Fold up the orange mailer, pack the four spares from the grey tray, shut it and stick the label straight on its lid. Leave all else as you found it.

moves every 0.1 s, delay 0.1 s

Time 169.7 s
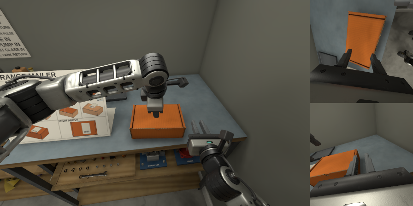C542 R540595330499514599600501501020e589598223 L500584340505591541498541409057e428546302 E500541

R492488505492498499496 L484475515517502499496
R489485506490497498500 L485474514517501499500
R489486506489497499497 L487472513517501498496
R489486506489496499500 L490470512517502498500
R489485506490496499500 L492468511517502498497
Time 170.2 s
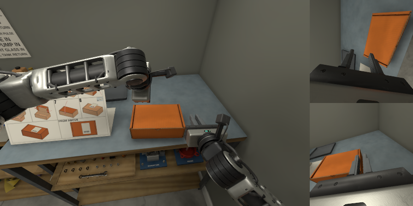C542 R536589332495528596600500505010e589598234 L492569348509573568497568427045e416541299 E500541

R489485506490497499500 L495467509517502498500
R489485506490497499497 L497467508517502499496
R489485505490497499500 L498467507517502499500
R490485505490497499495 L498466507517502498496
R489485506490497499500 L498465507517501498500
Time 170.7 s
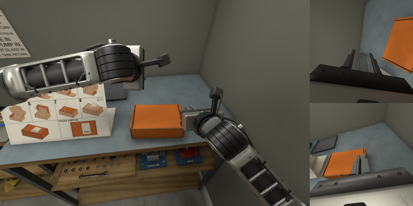C542 R530580335490546588599500511004e583598253 L489551352514547587497588453038e410538297 E500541

R490486505490497499500 L499465506517501498496e495492498
R494492503 L498466506517502498500e492492496
L498468505516502498500
R500500500499500500500 L499481502510501499500
L500495501
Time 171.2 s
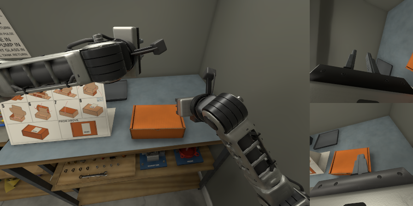C542 R525576337487557581599500515000e576595265 L488533356518517597500599483030e407535296 E500541

R500500500
hold
hold
hold
B501500502
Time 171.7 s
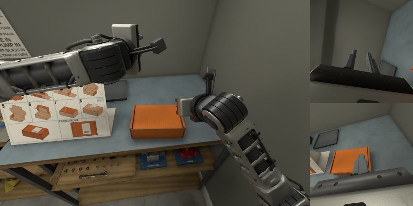C542 R526576337487557581599500515000e576595266 L488531356519514597500599486030e407535296 E500541

B501500506
L500500500 B500500512
B499500519
B500500527
L499500500 B500500533
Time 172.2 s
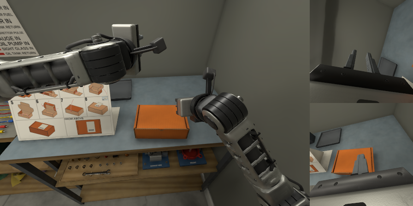C542 R526576337487557581599500515000e577595265 L488531356519514597500599486030e407535297 E500541

R499500501 B500500539
B500500544
L499500499 B500500550
B500500555
B500500560
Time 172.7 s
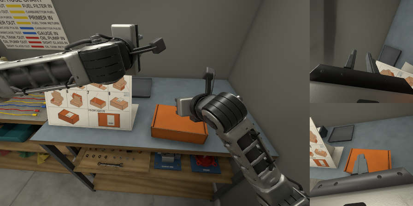C542 R525576337487557581599500515000e577595264 L488531356519514597500599486030e408535297 E500541

R499500500 B500500565
B500500569
L499500500 B500500572
B500500575
B500500578
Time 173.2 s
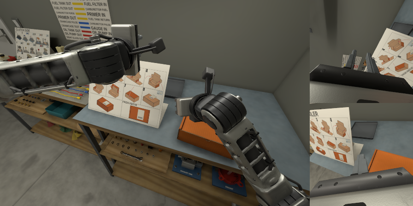C542 R525576337487557581599500515000e577595264 L487531356519514597500599486030e408535298 E500541

B500500580
R500500500501499500500 B500500581
B500500582
R500500499500500500500 B500500583
B500500583
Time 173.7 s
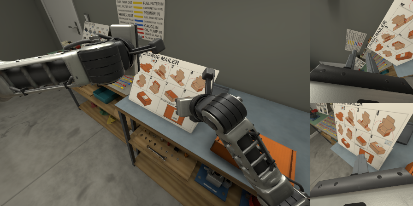C542 R525576337487557581599500516000e578595263 L487531356519514597500599486030e409535298 E500541

B500500582
B500500580
B500500578
B500500576
B500500574
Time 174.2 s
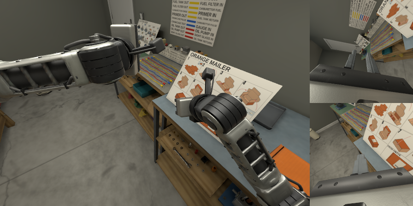C542 R525576337487557581599500516000e577595263 L487531356519514597500599486030e408535298 E500541

B500500571
B500500567
R501500500 B500500562
B500500557
L501500500 B500500552
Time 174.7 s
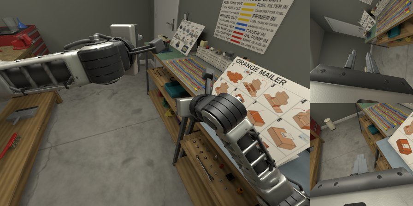C542 R525576337487557581599500516000e577595264 L487531356519514597500599486030e408535297 E500541

B500500547
B500500542
B500500535
B500500529
R501500500 L501500500 B500500523
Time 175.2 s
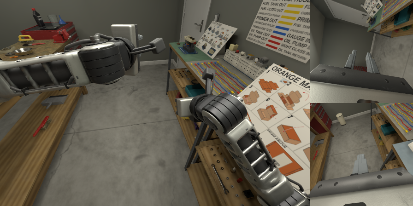C542 R525576337487557581599500516000e577595265 L488531356519514597500599486030e407535296 E500541

B500500516
R501500500 L501500500 B500500509
hold
hold
hold
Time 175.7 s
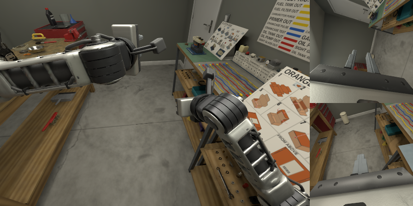C542 R526576337487557581599500516000e576595265 L488531356519514597500599486030e407535295 E500541

B503500500
B510500501
B520500501
B530500500
B538500499
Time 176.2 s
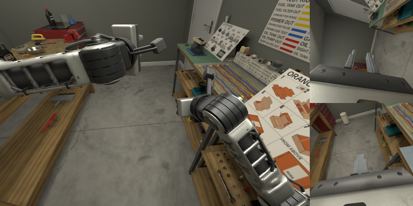C542 R526575337487557581599500516000e577595264 L488531356519514597500599486030e407535294 E500541

B546500500
B552500500
B558500500
B562500500
B565500500
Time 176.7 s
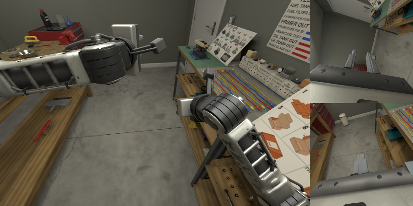C542 R526576337487557581599500516000e577595262 L488531356519514597500599486030e407535292 E500541

B567500499
B568500499
B567500500
B564500500
B560500500
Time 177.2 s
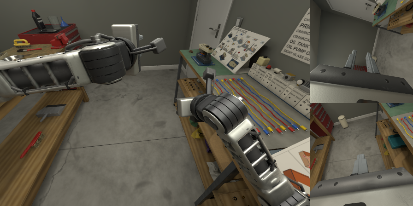C542 R526576337487557581599500516000e577595261 L488531356519514597500599486030e407535292 E500541

B556500500
B550500500
B543500499
B535500499
B527500500
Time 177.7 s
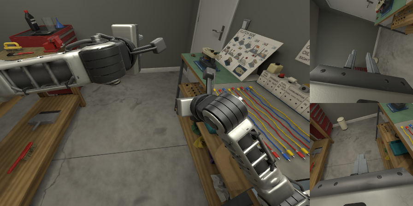C542 R526576337487557581599500516000e576595263 L488531356519514597500599486030e407535293 E500541

B518500500
B508500500
B502500499
B500500495
B500500489
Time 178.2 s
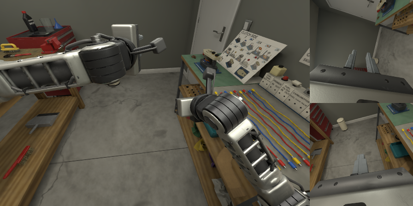C542 R526575337487557581599500516000e576595266 L488531356519514597500599486030e407535296 E500541

B500500483
B501500478
B501500474
R501500500 L501500500 B501500469
R501500500 L501500500 B501500464
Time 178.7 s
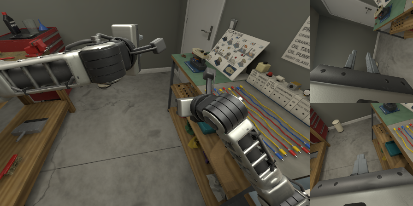C542 R526576337487557581599500516000e576595266 L488531356519514597500599486030e406535294 E500541

B502500459
B502500454
B501500450
L501500500 B501500446
B501500442
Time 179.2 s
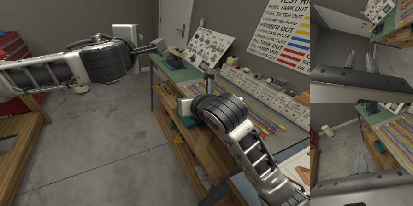C542 R526576337487557581599500516000e576595267 L488531356519514597500599486030e405535294 E500541

B502500439
R501500500 B502500435
B502500432
B501499429
B502499426
